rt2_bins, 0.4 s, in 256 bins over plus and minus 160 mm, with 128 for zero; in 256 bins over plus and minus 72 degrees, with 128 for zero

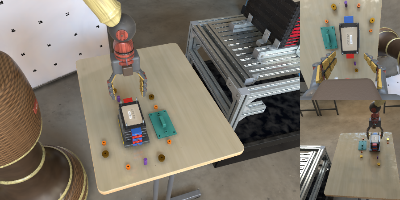R 564 -67 865, 1 0 -100, -100 -7 -1, 98. Camera 512 -713 1538, 14 66 -74, 98 -20 1

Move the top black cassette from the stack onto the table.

0 129 128 92 128 128 128 66
